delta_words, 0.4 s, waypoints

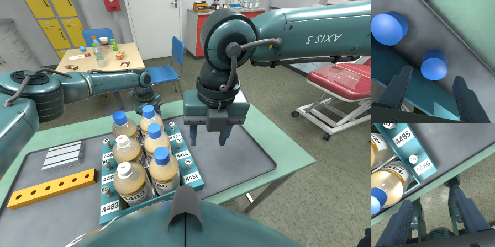R 52 265 211, 0 100 0, 100 0 1, 56. L -144 465 475, 11 99 -9, 63 0 77, 56. Base. Head 0 45. Camera 529, 0 71 71, 100 0 0

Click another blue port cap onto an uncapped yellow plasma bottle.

R right 0 L right 1 down 32 near 1 tipaway 0 B500500500
